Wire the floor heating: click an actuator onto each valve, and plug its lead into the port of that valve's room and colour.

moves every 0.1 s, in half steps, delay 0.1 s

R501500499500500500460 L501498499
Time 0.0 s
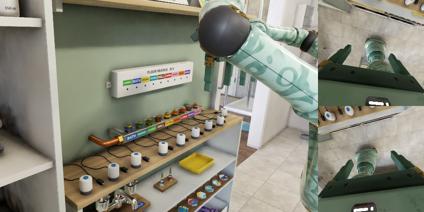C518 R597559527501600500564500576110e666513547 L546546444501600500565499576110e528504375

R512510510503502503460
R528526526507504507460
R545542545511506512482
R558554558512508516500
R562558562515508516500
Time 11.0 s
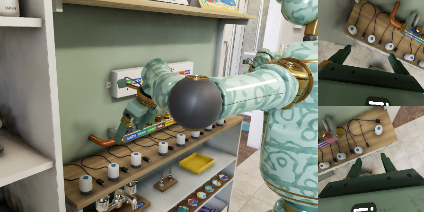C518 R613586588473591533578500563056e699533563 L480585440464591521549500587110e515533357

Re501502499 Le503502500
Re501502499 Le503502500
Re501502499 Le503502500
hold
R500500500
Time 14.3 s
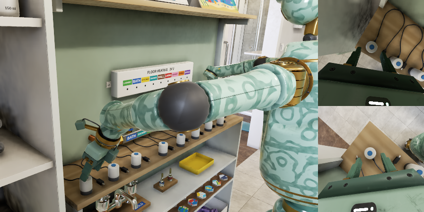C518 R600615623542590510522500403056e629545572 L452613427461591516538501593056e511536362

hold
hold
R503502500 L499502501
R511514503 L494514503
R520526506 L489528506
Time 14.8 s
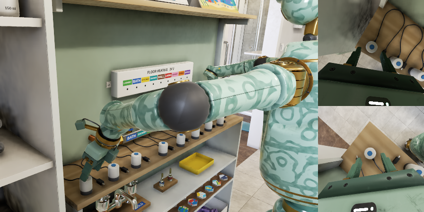C518 R600614623542590510522500403056e630545572 L452613427461591516538501593056e511536362

R523536506 L484536507
R521538504 L484538507
R517534503 L486534506
R516528501 L487528504e489502520
R510516501 L493516501e491498514
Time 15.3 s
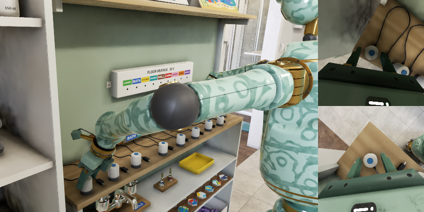C518 R605623624542590510522500402056e631550572 L448623429461591516538501593056e507539368

R504506501
hold
hold
R500498500499500501460 L500500500501498499460
R501498499499500501460 L501500499501500499460
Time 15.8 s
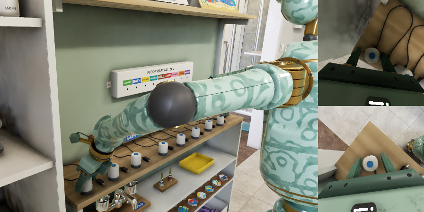C518 R606626624542590510522500403056e632551571 L447625429461591516538500593056e506539370

R501498499500500500460 L501498499500500500460
R501500499500500500490 L501498499500500500490
R499494499500500500490 L501494501500500500490
R494472494500500500490 L506476506500500500490
R489444489500496500500 L511452511
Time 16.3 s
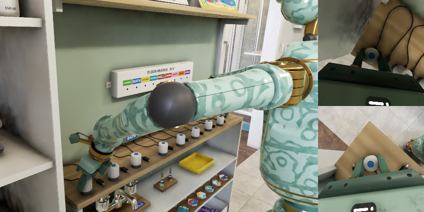C518 R606625624541591509522500403036e633549572 L447624429461591516537500593036e506538369

R482424476500486500500 L520432520
R472416463500472500500 L527422530500502500500
R462430453500452500500 L535428547500506500500
R455450449500436500500 L545444560500510500500
R454466448500428500500 L551460571500512500500
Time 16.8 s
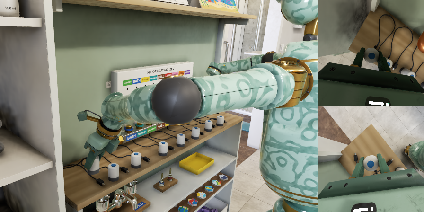C518 R599608617538591518543501410036e640538575 L453608436461591517539500592036e508535367

R455476449499426499500 L553472574500514500500
R455480449499426499500 L555476575500514500500
R456480448500426500500 L556476577501514499500e479484544
R458480449499426501500 L556476577500514500500
R456480450499426501500 L555474575500514500500
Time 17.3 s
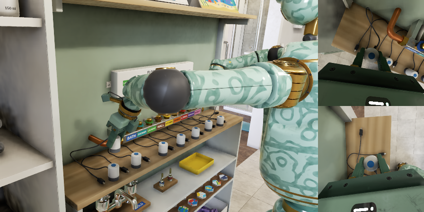C518 R586601601515591540593500464036e647531577 L468599458464591522551500586036e502531378

R456480450500426500500 L555476575501514499500
R455480449500426500500 L555476575501516499500
R455480449500426500500 L551476577500514500500
R456480450500428500500 L542478577500512500500
R451480456499428501500 L517484576500510500500
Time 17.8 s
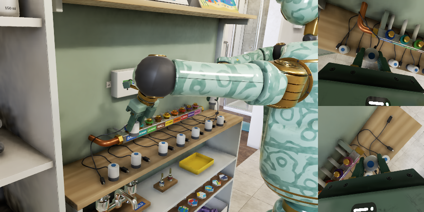C518 R575596589489591541597500526036e650528577 L481594476467591525561500579036e498528391

R444482463499430501500 L488488571501508501500
R436488487500442500500 L469496559
R432492511500460500500 L459500549
R441496525500478500500 L459500538
R457500528 L466500528
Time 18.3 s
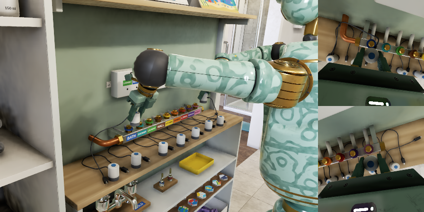C518 R559593583469591528568500573036e646528576 L478592494468591527565500576036e496528408

R480500520 L480498514
R494498508 L493498504500500500500
hold
hold
hold
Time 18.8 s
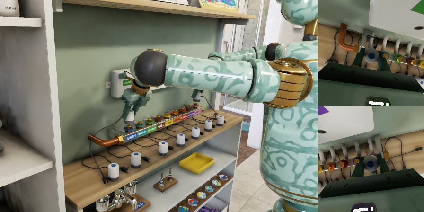C518 R553593588468591527565500576036e641528576 L473592498468591527566500576036e496528412

hold
hold
hold
hold
hold
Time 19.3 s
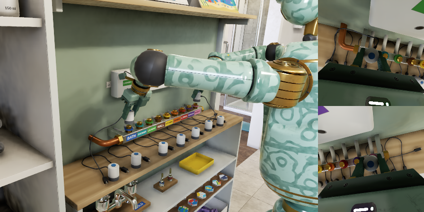C518 R553593588469591527565500576036e641528576 L473592498468591527566500576036e496528412

hold
hold
hold
R499510501 L501510499
R497522506 L501522499501502499500
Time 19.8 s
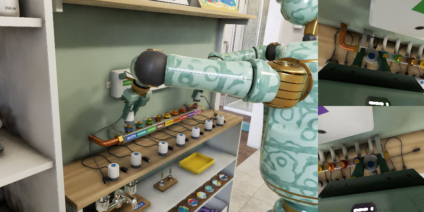C518 R553593588469591527566500576036e641528576 L473592498468591527566500576036e496528412

R499528504 L500528500
R500526500 L500526500500500500500
R500524500 L501524499
R501524499499500499500 L500520500
R501524499 L500526500497500497500
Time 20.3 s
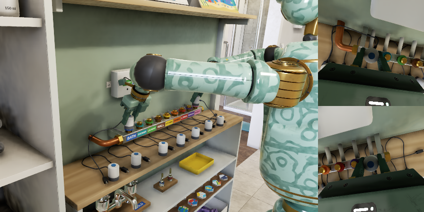C518 R552599589468590528565500576036e639532575 L473598498468591528566500575036e496531412

R500528500 L500532500
R500528500
R501528499
hold
hold
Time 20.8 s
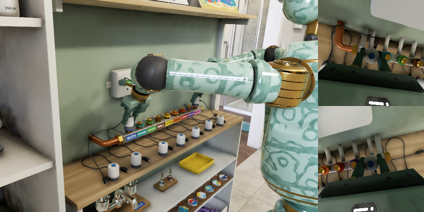C518 R552599589467590528565500576036e639532575 L473598498468590528566500575036e496532413

R501512499 L500514500
R501498499 L501498499499500499500
R501496499 L501496499
hold
hold
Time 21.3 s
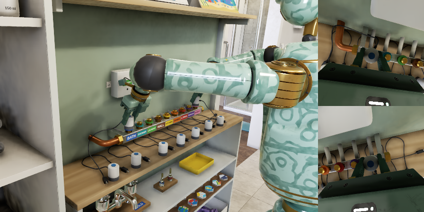C518 R552599589468591528565500576036e639532575 L473598498468591528566500575036e496531412

R501496499500500500511 L501496499499500499511
hold
hold
hold
R510494493 L511492492
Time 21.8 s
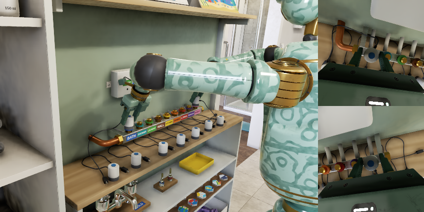C518 R552599589468591528565500576047e639532575 L473597498469591527566500575047e496531412

R524482479 L528480475
R541474465 L550472453
R555476451 L565476435
R568486452500496500500 L553490420
R581502465499490499500 L523510407
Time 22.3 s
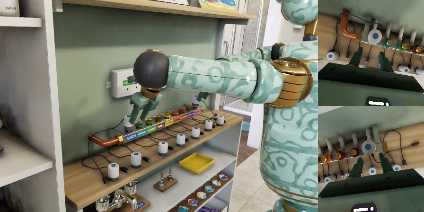C518 R562594581468591528565500576047e647529576 L484592487469591528566500575047e496528403

R583518485499482499500 L492526401500500500500
R582532506500476500500 L472534401
R579540520500472500500 L464538404
R576540526500470500500 L461540407
R571546526499472499500 L459540411
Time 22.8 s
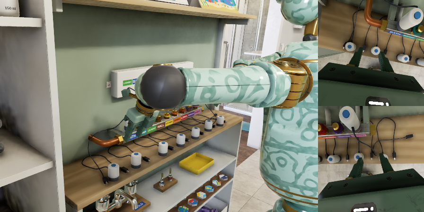C518 R583601580463591520548500587047e670532575 L479600461469591528566500575047e502532378

R559550526500476500500 L461544415
R540550523500482500500 L463546438
R516544516500490500500 L470548470
R500532508500496500500 L482538493
R496516504 L492518500
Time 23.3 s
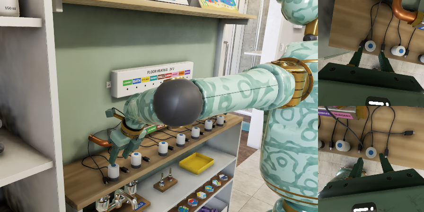C518 R594613585460591513533501594047e683536572 L470612446469591528566500575047e508536366

hold
R500500497 L501500499
hold
L500500500
R500498500
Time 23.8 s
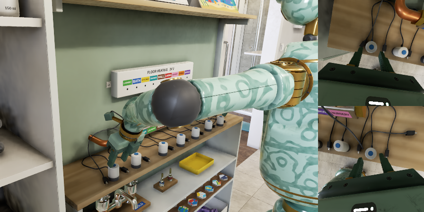C518 R593614586460591513533501594047e681537572 L469614446469591528566500575047e508537367

hold
hold
R493514501500500500509 L494514506500500500509
R486530506 L490530510e487500521
R482538507 L487540513
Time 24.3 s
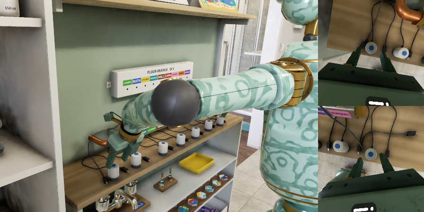C518 R592616586460591513533501595056e680537573 L468616447469591528566500575056e507537368

R483538506 L487536513
R487534504 L490534510
R490528504 L490528507
R493516501 L493516504
R497504500
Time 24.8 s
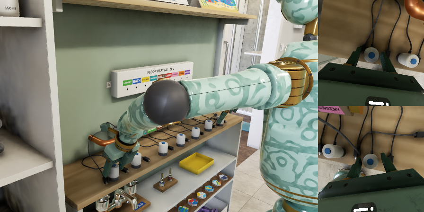C518 R588626588460591513533501594056e673541574 L465625450469591528566500575056e504539375

hold
L501498499
R500500500501500499460 L501498499500500500460
R500500500501500499460 L500500500500500500460
R501498499500500500461 L500500500500500500461
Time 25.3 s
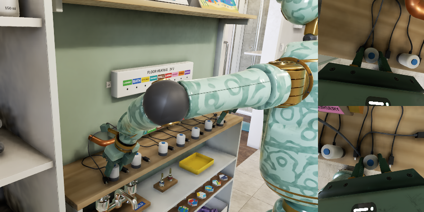C518 R588625588460591514533500595036e673541574 L465625450469591528566500575036e504539375

hold
R500494500 L503494500
R497476497 L506472506
R496454493 L508444511
R490434487500502500500 L520422523
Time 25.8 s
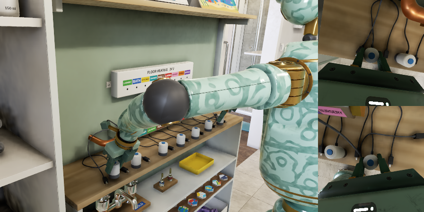C518 R587622587460591514533500594036e673540574 L466621451469591528566500575036e504538374

R482422482500504500500 L531416537
R468424470500510500500 L542428557
R453434462500516500500 L551446571
R445448456500520500500e441474511 L555458581e476478561
R441458452500522500500 L558466584e476478569
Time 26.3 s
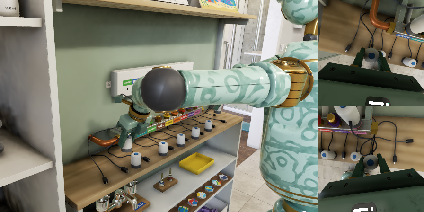C518 R579604580462591517542500591036e671534575 L476603464468591527566500575036e502533378

R438462449500524500500 L559468582e479480578
R437464450500524500500 L559468582e481482581
R434466459499524501500 L555468584e487480586
R432470471499520501500 L549470584e493482586
R432476491501514501500 L528474585503502500500e498486583
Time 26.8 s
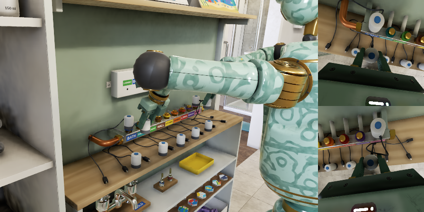C518 R560594568467591526562500579036e644527576 L492594489468591527566500575036e496527405

R436488513501510501500 L504484581
R442494530 L474490571
R450498538 L457498559
R460500534 L456500544
R470500527 L462500532501500501500
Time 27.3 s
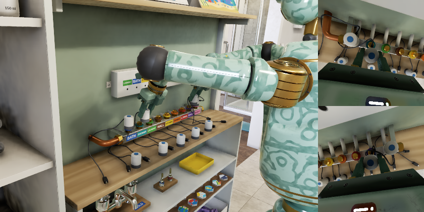C518 R546592574469591528565500576036e633527574 L487592506469591528566499575036e497526419

R483498514 L476498518
R494498506 L491498506
hold
hold
R500498500 L499500499
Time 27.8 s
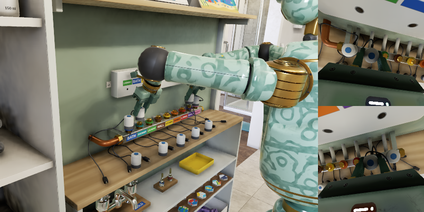C518 R543593577468591528565500576036e630528573 L483592510469591528566499575036e498527423

hold
hold
hold
hold
hold
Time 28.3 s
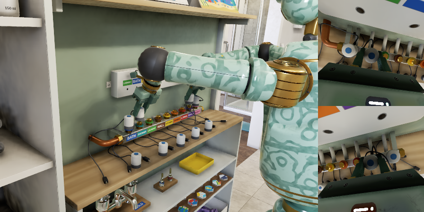C518 R543593577468591528565500576036e630528573 L483592510469591528566499575036e498527423

hold
hold
hold
hold
hold
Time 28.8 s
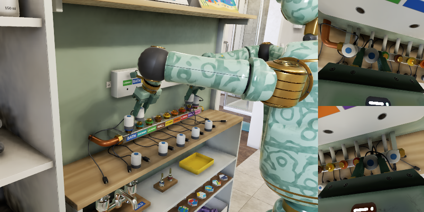C518 R543593577468591528565500576036e630528573 L483592510469591528566499575036e498527423

hold
hold
hold
hold
hold
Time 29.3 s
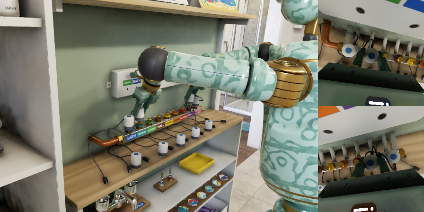C518 R543593577468591528565500576036e630528573 L483592510469591528566499575036e498527423

hold
hold
hold
hold
hold
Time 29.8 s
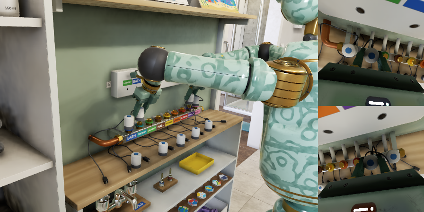C518 R543593577468591528565500576036e630528573 L483592510469591528566499575036e498527423

hold
hold
hold
hold
hold
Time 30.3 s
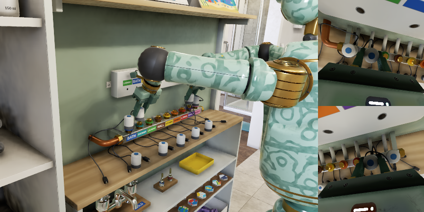C518 R543593577468591528565500576036e630528573 L483592510469591528566499575036e498527423

hold
R501510499499500499500 L503510500
R501522499 L504522499499500499500
R500528500500500497500 L501528499
R499526499 L500524500
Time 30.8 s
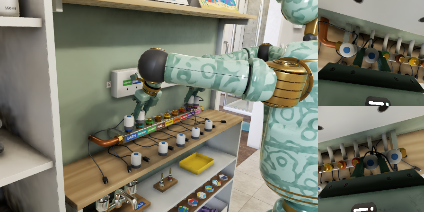C518 R543596577469591527565500576036e630530573 L483596510469591528566499575036e498529423

R500524497 L501524499
R501522499 L500522500500500500500
R500526500496500499500 L500528500
R500530500 L500532500
R500532500 L499532501496500496500
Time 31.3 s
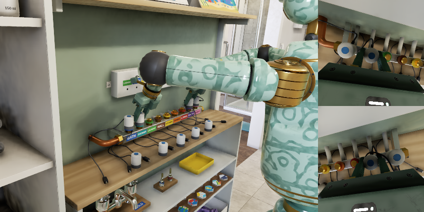C518 R542598577468591528565500576036e628532572 L483598509468590529566500575036e498530424

hold
hold
R500512500 L500514500
R501498499499500499500 L501498499497500497500
R501494499 L501496499499500499500
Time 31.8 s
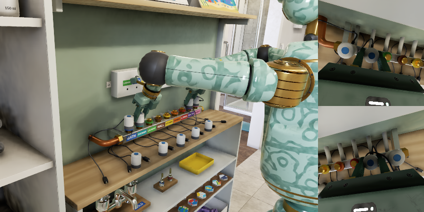C518 R542599578469591527565499576036e628532572 L483598509469591528566500575036e498530424

hold
hold
hold
R501496499500502500511 L501496499500500500511
hold
R501496499499500499500 L501496499
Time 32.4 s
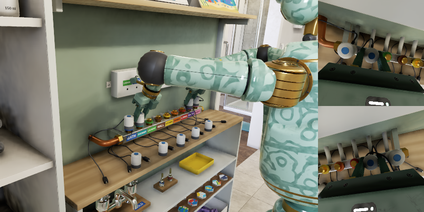C518 R542598578469591528566499575045e629531572 L483598509469591528566500575045e498530424

hold
R503498497 L503498497
R517490486 L521486482
R534480472 L540474463
R550474456 L560474444
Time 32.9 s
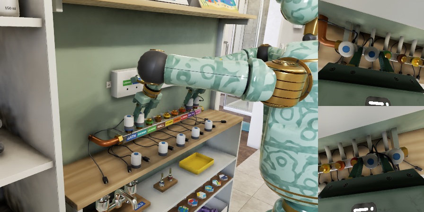C518 R544597576470591527566499575047e630530573 L485596508469591528566500575047e497529422

R562480446 L564484428
R571498452 L543506412
R576520461500500500500 L513528402
R574540475 L489544404
R569556488500500500500 L475550407
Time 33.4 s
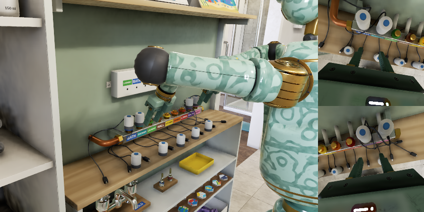C518 R560595565469591527566500575047e642527576 L496595488468591528566500575047e496527404

R558564499 L471556414
R544566504 L471556425500500500500
R521556507 L475554455
R503542508 L480548483
R496524507 L487530499
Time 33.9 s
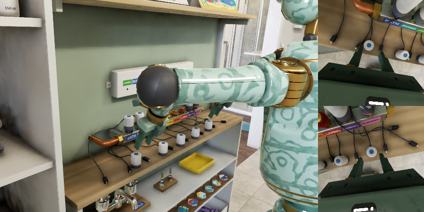C518 R573611564469591527566500575047e652535577 L489609468469591528566499575047e500534385

L496510501
R501500499
R501500499 L501500499
hold
hold
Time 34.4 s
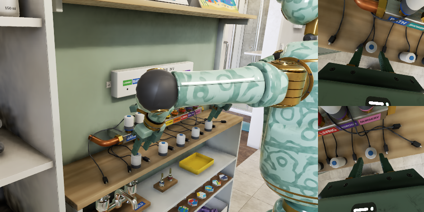C518 R573614565469591527566500575047e651537577 L487614468469591528566500575047e499536386

hold
R496514504501500501509 L496514504500500500509
R490530510 L490530510
R487538513 L487538513
R487538513 L489536511
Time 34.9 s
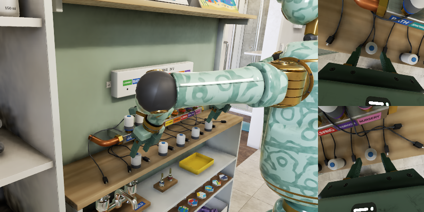C518 R571618566469591528566500575056e649540576 L485618469469591528566500575056e499538389

R487534510 L490532510
R490528507 L490528507
R496516504 L496516504
L499504501
hold
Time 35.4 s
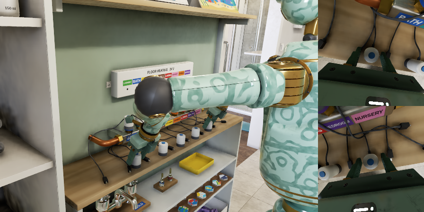C518 R569626568469591528566500575056e646543576 L483625472469591528566500575056e498541392

hold
R500500500500500500460 L501500499500500500460
R500500500500500500460 L501500499500500500460
R500498500500500500460 L501498499500500500460
R500498500500500500490 L501498499500500500490
